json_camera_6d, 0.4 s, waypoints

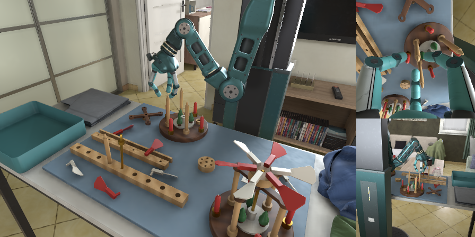R -46 -102 904, 0 84 54, 97 -14 21, 38, tips 0 -28 152, 23 13 152, -23 13 152. Base. Camera 566, 1 -86 -52
{"arm": {"position": [-0.046, -0.102, 0.904], "rotation": [-0.249, -0.521, 0.816, 0.968, -0.137, 0.209], "gripper": 0.038, "thumb": [0.000, -0.028, 0.152], "index": [0.023, 0.013, 0.152], "middle": [-0.023, 0.013, 0.152]}, "base": [0.000, 0.000, 0.000]}

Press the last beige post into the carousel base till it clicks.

{"arm": {"position": [-0.107, -0.087, 0.855], "rotation": [-0.606, -0.431, 0.669, 0.796, -0.336, 0.504], "gripper": 0.037, "thumb": [0.000, -0.027, 0.152], "index": [0.023, 0.014, 0.153], "middle": [-0.024, 0.013, 0.152]}, "base": [0.000, 0.000, 0.000]}
